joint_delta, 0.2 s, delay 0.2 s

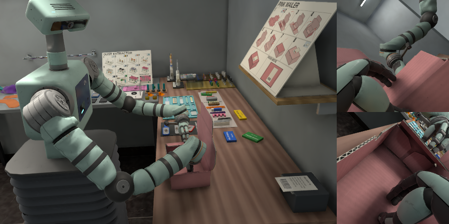R joints 37 20 -29 80 90 -91 -26, 471 -62 12, 0 0 -100, 8 100 0, 23, tips 12 21 104, 17 57 106, 3 57 105. L joints 30 31 -26 77 138 -75 -63, 468 83 77, 3 -67 -74, -7 74 -67, 53, tips 13 -7 105, 18 -74 106, 4 -72 105. Torso joints 297. Base. Camera 373 -977 688, 3 92 -40, 100 -5 -6

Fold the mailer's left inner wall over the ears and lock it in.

R497498501493496505490499t499501499i500499500m500500500 L576564382582295571687496t500501500i500505500m500505500 B500500500
